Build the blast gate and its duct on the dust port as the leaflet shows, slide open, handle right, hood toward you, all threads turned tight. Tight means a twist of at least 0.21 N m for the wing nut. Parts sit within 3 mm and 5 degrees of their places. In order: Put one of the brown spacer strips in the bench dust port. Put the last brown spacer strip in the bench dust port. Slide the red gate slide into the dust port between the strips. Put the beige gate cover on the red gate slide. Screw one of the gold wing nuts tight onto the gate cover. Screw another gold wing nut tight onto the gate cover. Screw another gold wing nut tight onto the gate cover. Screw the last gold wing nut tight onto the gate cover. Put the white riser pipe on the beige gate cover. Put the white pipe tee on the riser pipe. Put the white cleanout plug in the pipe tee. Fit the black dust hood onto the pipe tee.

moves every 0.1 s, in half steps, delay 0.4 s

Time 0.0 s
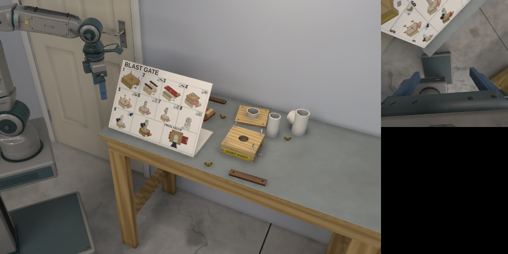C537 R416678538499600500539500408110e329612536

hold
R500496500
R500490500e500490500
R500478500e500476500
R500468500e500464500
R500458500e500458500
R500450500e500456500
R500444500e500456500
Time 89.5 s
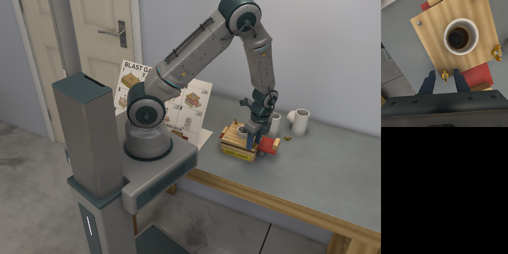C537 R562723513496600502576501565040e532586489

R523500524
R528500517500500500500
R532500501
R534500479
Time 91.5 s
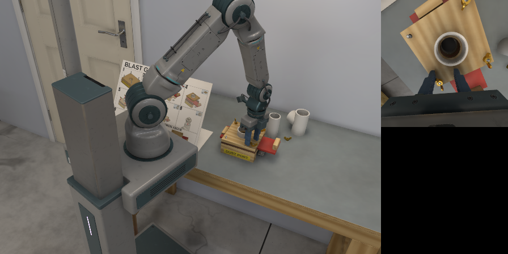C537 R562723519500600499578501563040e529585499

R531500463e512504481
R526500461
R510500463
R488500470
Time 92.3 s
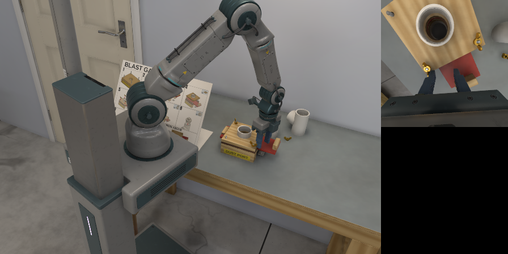C537 R571723514500600499578501562039e533588496

R467500537
R472500541
R491500535
R513500528
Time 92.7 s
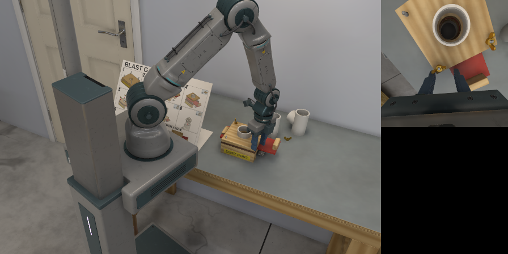C537 R566723512500600499578501562040e531586495

R528500523
R532500518
R532500499
R533500480
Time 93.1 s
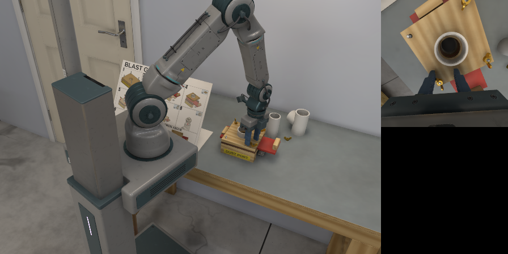C537 R562723519500600499578501563040e529585500

R532500465
R528500461
R510500463
R488500470
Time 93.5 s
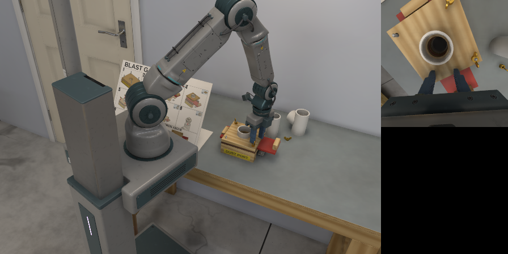C537 R568723521500600499578501563040e531587501

R475498476
R471500480
R467500498
R466500521
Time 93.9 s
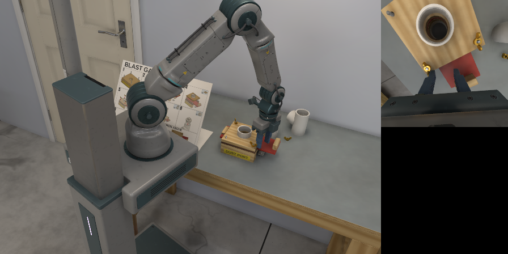C537 R571723514500600499578501563039e533588495

R467500537
R473500539
R493500536
R513500528
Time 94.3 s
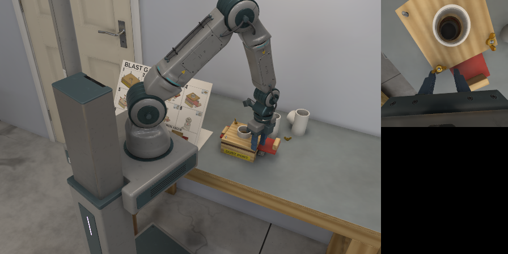C537 R566723512500600499578500562040e531586494

R525500524
R532500518
R534500500
R536500479
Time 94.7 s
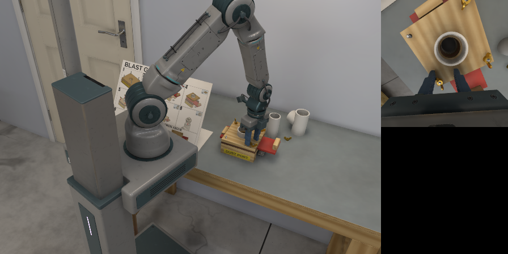C537 R562723519500600499578501562040e529585500

R531500463
R526498461
R510500463
R487500472
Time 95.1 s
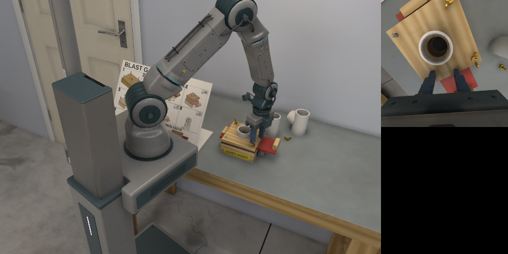C537 R567723522500600499578501563040e531587500

R474500477
R468500482
R467500498
R468500516
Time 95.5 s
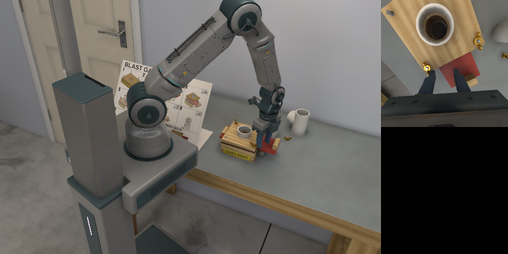C537 R571723514500600499578501563039e533588495

R471500515
R476500502
R488500493
hold
